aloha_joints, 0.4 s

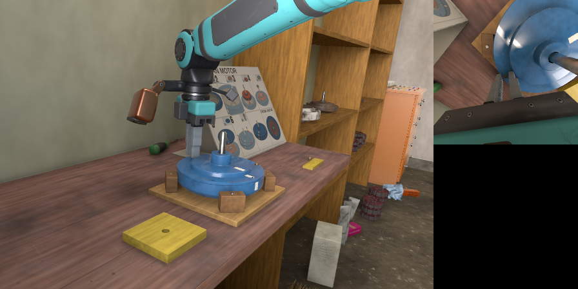R joints 24 4 104 0 72 -86, 633 -251 77, 0 0 -100, -89 47 0, 14. Camera 182 353 297, 52 -81 -26, -83 -55 7
[0.412, 0.069, 1.816, -0.001, 1.252, -1.499, 0.13]

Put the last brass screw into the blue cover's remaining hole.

[0.412, 0.043, 1.811, -0.026, 1.231, -1.402, 0.18]
